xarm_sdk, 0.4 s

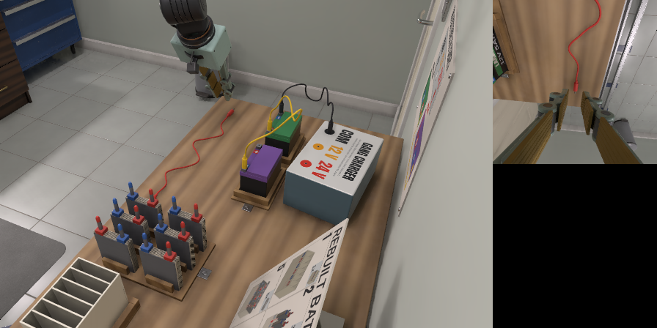R 799 -327 116, 47 -3 -88, 6 100 0, 27. Base. Camera -142 -784 715, 71 28 -64, 38 -92 2
arm.set_servo_cartesian([798.8, -327.5, 116.1, -179.8, 28.0, 176.6])
arm.set_gripper_position(130)
base.move(0.0, 0.0, 0.0)

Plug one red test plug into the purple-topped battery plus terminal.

arm.set_servo_cartesian([810.3, -327.4, 96.4, -179.8, 28.0, 177.1])
base.move(-0.1, 0.1, 0.0)
